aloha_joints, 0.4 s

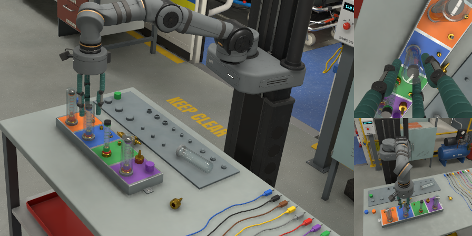R joints -44 46 62 35 -30 100 157, 681 95 144, 1 1 -100, -16 -99 -1, 44. Torso joints 773. Base. Camera 1232 1496 990, -46 -74 -50, -87 48 9
[-0.768, 0.799, 1.087, 0.603, -0.527, 1.740, 2.734, 0.34, 0.773, 0.000, 0.000, 0.000]

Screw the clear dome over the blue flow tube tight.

[-0.708, 0.726, 1.019, 0.747, -0.481, 1.637, 1.976, 0.34, 0.773, 0.000, 0.000, 0.000]
